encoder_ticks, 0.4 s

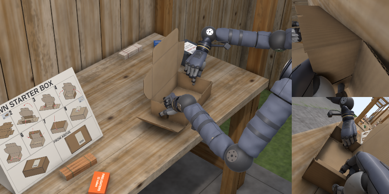R joints 52 16 -48 60 90 -75 -71, 578 -20 60, -3 20 -98, -9 97 21, 9, tips 15 29 124, 15 65 125, 6 42 73, -10 40 66, -22 39 59. L joints 13 35 -24 100 43 -44 -80, 590 228 27, 76 23 -61, -15 97 17, 0, tips 18 -35 107, 20 -49 107, 6 -46 63, -10 -43 56, -22 -42 51. Torso joints 733. Base. Camera -267 1485 1180, 49 -65 -58, -80 -60 1
2641,2227,1496,2731,3077,1199,1238,9,15,29,124,15,65,125,6,42,73,-10,40,66,-22,39,59,2201,2446,1776,3188,2535,1553,1137,0,18,-35,107,20,-49,107,6,-46,63,-10,-43,56,-22,-42,51,733,0,0,2048

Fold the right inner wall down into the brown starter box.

2637,2210,1486,2690,3061,1207,1214,9,15,28,124,15,65,126,7,41,73,-10,40,65,-21,39,59,2198,2443,1774,3177,2528,1572,1126,0,21,-56,93,23,-34,97,6,-45,63,-10,-43,56,-21,-42,50,732,0,0,2048
